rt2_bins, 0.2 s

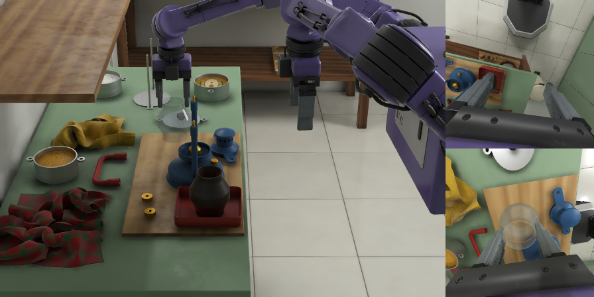R 595 -467 147, 0 0 -100, -100 2 0, 57. L 344 -19 331, 0 0 -100, 0 100 0, 94. Base. Camera 569 1257 972, -5 -87 -49, -100 6 0

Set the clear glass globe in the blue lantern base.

0 138 148 151 128 128 128 114 128 128 128 128 128 128 0 128 128 128
